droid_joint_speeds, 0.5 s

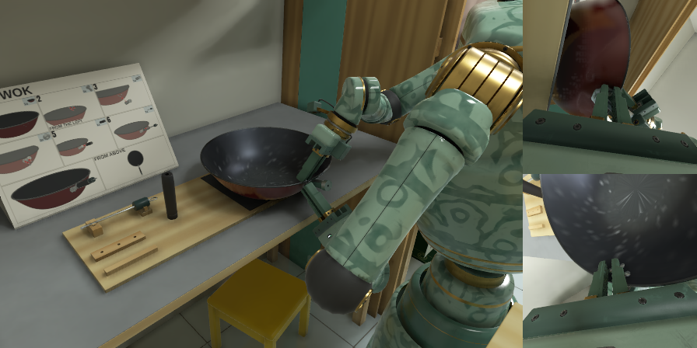R joints 58 -4 -76 109 67 -115 -45, 370 157 98, 35 39 -85, 0 -91 -42, 9. L joints 30 44 -98 103 31 118 7, 350 170 75, 81 -19 56, -49 32 81, 8. Torso joints 286. Base. Camera 24 830 537, 49 -71 -50, -82 -57 1

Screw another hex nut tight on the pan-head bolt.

[0.00, 0.00, 0.00, 0.00, 0.00, 0.00, 0.00, 0.94, -0.08, 0.02, 0.10, 0.01, 0.01, -0.09, -0.27, 0.79, 0.000, 0.000, 0.000, 0.000]
